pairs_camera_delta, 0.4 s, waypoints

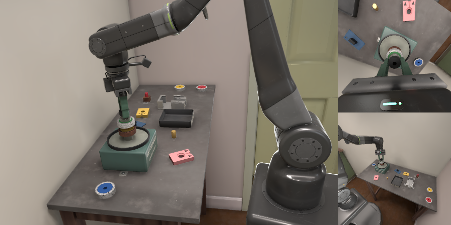R -140 -4 872, 7 90 43, 33 39 -86, 32. Base. Camera 1447, -7 -90 -44

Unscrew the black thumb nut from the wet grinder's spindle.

position x=+0 y=+0 z=+0 rotation rx=-3.7 ry=-46.2 rz=-22.0 grip=-10
